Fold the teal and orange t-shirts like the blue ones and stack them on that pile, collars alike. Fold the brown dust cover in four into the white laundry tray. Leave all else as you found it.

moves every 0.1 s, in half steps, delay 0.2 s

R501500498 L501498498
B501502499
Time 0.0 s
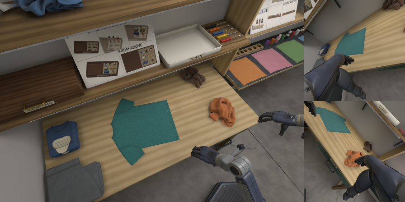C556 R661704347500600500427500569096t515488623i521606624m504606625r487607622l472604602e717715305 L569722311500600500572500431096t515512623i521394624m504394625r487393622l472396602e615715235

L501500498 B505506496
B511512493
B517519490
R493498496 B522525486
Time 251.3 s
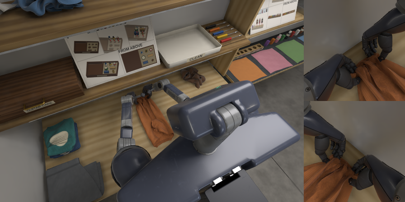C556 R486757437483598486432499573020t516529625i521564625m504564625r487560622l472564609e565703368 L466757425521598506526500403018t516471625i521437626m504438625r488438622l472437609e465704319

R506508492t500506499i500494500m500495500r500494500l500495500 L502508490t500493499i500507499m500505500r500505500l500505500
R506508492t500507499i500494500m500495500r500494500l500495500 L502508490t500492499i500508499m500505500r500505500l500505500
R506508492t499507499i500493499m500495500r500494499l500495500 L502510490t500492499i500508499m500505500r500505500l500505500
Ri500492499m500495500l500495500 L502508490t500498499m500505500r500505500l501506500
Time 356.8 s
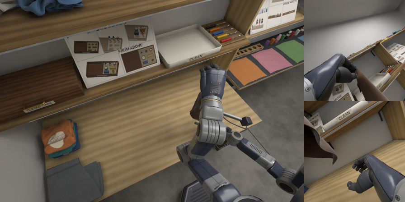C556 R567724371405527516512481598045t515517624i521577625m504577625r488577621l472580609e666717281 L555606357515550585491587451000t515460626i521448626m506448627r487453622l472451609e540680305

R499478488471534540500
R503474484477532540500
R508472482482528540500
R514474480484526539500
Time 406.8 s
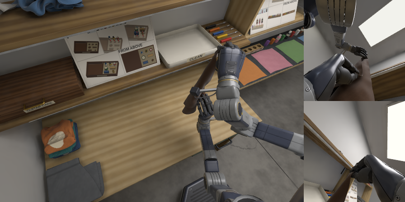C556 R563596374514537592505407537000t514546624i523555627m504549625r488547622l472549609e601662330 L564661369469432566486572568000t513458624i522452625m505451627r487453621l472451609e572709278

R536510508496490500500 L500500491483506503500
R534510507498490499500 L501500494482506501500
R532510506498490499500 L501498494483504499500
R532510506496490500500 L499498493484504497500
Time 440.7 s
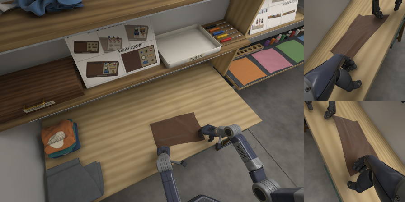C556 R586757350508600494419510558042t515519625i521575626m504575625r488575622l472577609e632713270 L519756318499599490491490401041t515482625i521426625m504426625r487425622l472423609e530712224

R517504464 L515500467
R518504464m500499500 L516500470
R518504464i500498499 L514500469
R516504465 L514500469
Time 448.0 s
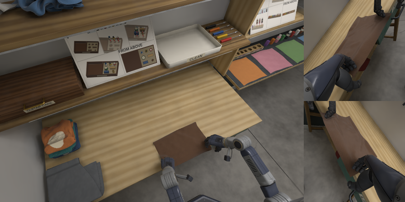C556 R593757334508599494419510557041t515519625i521574626m504575625r488575622l472576609e643717256 L524757303499599490491490401040t515481625i521427625m504426625r487425622l472423609e544717211

R505504489i500501499m501499500 L507502485i499500500
L503504488i500499500
R502502495m500499500
Ri500499500
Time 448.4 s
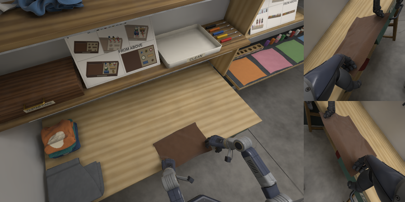C556 R594757333508599494419510557041t515519625i521575625m505575625r488575622l472576609e644717255 L525757301499599490491490401040t515481625i521427625m504426625r487425622l472423609e546717209

Ri500499501
hold
Rm499500501 Lm499498501
hold
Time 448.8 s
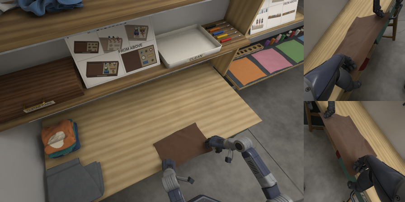C556 R594757332508599494419510557041t515519625i521575625m505574625r488575622l472577609e644717254 L525757300499599489491489401040t515481625i521426625m504426625r487425622l472423609e546717209

R503502499
hold
Rt500502500i500498500m500500501r500499500l500498500 Lt500498499m500499501r500501500l500502500
R503502499502500501500t500505499i500497499m500499500r500493500l500494500 L499500497502500501500t500494499i500502500m500500501r500506500l500506500
R503500499505500504500t501515497i500493498m500496499l500494500 L499498497506500501500t501483497i500508499m500503500
R503496497507498510500t500506499i500497500m500498500r500494500l501495500 L500496496512502499500t500494500i500503500m500501500
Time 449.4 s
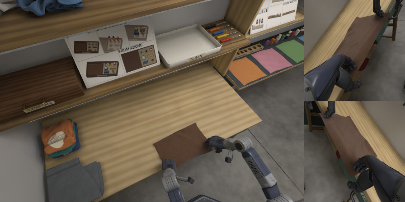C556 R594757332508599494419510557040t515519625i521574626m504573625r488575622l472576609e644717254 L525757300499599489491489401040t515481625i521426625m504426625r487425622l472423609e546717209

R503492497511498514500t501510498i500494500m500497500 L500494496516502499500t501484496i499509498m500506499r500503500l500503500
R503494497512498517500t499493501i500503501m500501500r500504500l500504500 L500494496521504498500t499508501i500498500m500501500r500497500l500497500
R504498495512496521500m500501500 L502496495523504497500i500497501
R504502495514494522500 L500502496526504496500r500497500
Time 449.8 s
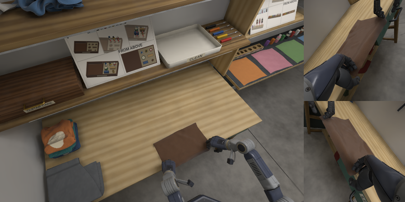C556 R594757332502600499418502557025t516530623i521568625m504570625r488567622l473569609e647718251 L525757300500600497490497401023t516468623i521432625m504429625r487431622l472429609e550718206

R502504495514496522500t500497501l500501500 L497504497526504496500
R502506496514496522500 L495506498524504496500
R502506496512496521500 L496506498524506496500
R502508495512496521500 L494506499526504496500
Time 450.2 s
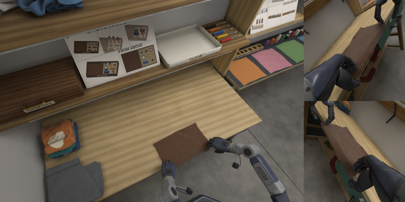C556 R594757332488599508417486553033t515523624i521571625m504571625r488572622l472574609e652717244 L525757300502599514487514402032t515477624i521429625m504429625r487428622l472426609e558717202

R502508495514496522500 L494508499526504496500
R502508495514496522500 L495508498524504496500
R502506496512496521500 L496506498524504496500
R502506496512496521500 L496506500524504496500
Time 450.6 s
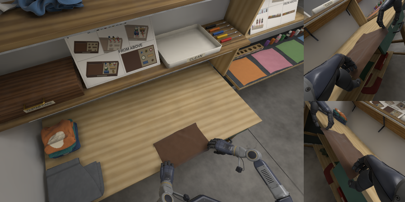C556 R594758332470594518420465548034t515522625i521572625m504571625r488572622l472574609e655716239 L524758301506594534484535408033t515477624i521429626m504429625r487428622l472426609e562717201

R501506498512496521500 L496506500524504496500
R501506498512496523500 L494506499527504495500
R501506498513496524500 L493506501527504495500
R501506498512498521500 L495506502524504496500
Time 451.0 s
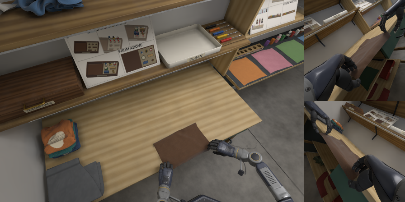C556 R593759331455585525425448541034t515522625i521572625m504571625r488572622l472574609e656716237 L523759302510586551483552416033t515477624i521429626m504429625r487428622l472426609e563717201

R498504499511498518500 L495506502520502496500
R500504500509496515500 L496504500517502497500
R501504498506498511500 L497502501514502498500
R501502498503500508500
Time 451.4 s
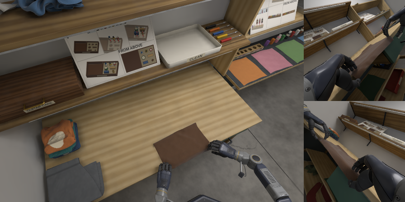C556 R593760332441574531434433535034t515522625i521572625m504571625r488572622l472574609e655716238 L521760303515575565484567427033t515477624i521429626m504429625r487428622l472426609e560717203

R501500498503500503500 L501500498503500499500
hold
hold
hold
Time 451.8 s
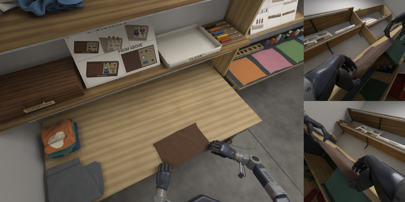C556 R593761332436569533438428532034t515522625i521572625m504571625r488572622l472574609e653716240 L521761303516570570484572432033t515477624i521429626m504429625r487428622l472426609e558717204

hold
R499498497
hold
R499500497
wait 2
Rt500499500m500501500 Lt500501500i500499500m500499500r500499500
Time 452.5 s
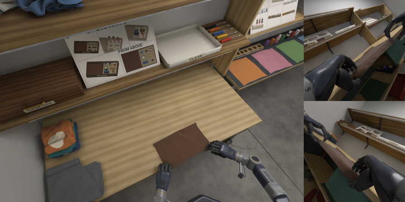C556 R592761332436570533438428532034t515522625i521572625m504571625r488572622l472574609e654716240 L521761303516570570484572432033t515477624i521429626m504429625r487428622l472426609e558717204

Rt500491500i500509500m500509500r500509500l500509500 Lt500510500i500490500m500490500r500491500l501493500
R499500497501500503500t500490500i500510500m500510500r500510500 L503500497503500499500i500490500r500490500
R496502498502500505500l500507500 L505500494505500498500l501494500
R496502498504500506500 L505498494505500498500l500496500
R496504498504498506500 L506498496505500498500
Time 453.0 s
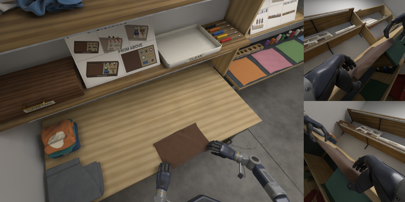C556 R592761332435569533439427531051t515514625i521580625m504580625r488580622l472582609e654716240 L521761303516569571484572433050t515486624i521420626m504420625r487420622l473420609e558717204

R496506498503498508500 L510500498507500499500
R496504500503500508500 L510500498507500499500
R494504499504500506500 L509500500505500498500
R492504498506500507500 L511500501505500498500
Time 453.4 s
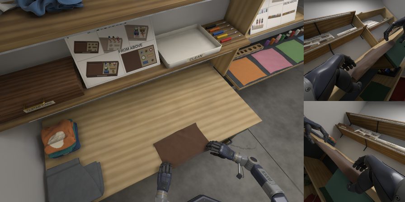C556 R591762332432565534442424529054t515513625i521581625m504581625r488582622l472583609e652717241 L522761303517566573485575436053t515487624i521419626m504419625r487418622l473417609e559717203

R494506499505500509500 L511500501507500499500
R493506501503500508500 L510498502507500499500
R491504505503500508500 L510498502507500499500
R491506505504500506500 L511500505507500499500
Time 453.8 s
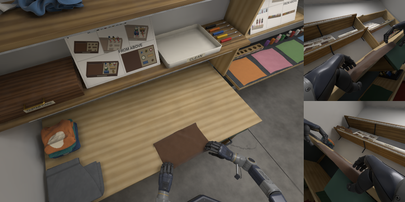C556 R589763332428560536447420527054t515513625i521581625m504581625r488582622l472583609e651717244 L525761303518562576486578439053t515487624i521419626m504419625r487418622l473417609e559717203

R490504507504500506500 L512500508507500499500
R488502508502500505500 L512498512507502499500
R485500509503500503500 L511498514505500498500
R485500509 L511498514505500498500
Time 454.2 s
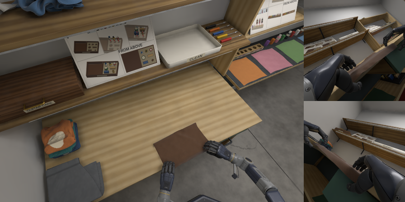C556 R587764334425554538452416525054t515513625i521581625m504581625r488582622l472583609e649718248 L527761305519557580487582444053t515487624i521419626m504419625r487418622l473417609e558717203

R485500509 L512498512505500498500
R488500508 L508498510504500500500
R490498507 L506500507
hold
